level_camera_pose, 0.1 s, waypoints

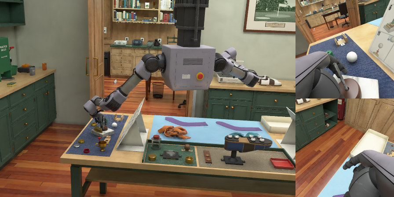R 688 481 2452, -33 88 34, 94 30 15, 63, tips 15 -7 124, 25 99 126, 5 44 74, -11 40 66, -27 38 59. L -308 845 2162, 33 94 -3, -9 0 -100, 71, tips 15 -4 124, 24 -89 126, 5 -90 125, -11 -40 66, -27 -38 59. Base. Camera 906, 1 27 96, 100 -3 0
R672620863467588534594530515063t500500500i500500500m500500500r500500500l500500500 L423711791533594497491500400071t500500500i500500500m500500500r500500500l500500500 B500500500

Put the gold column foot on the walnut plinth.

Ri500501500 L423701791533594497491500400071i500499500
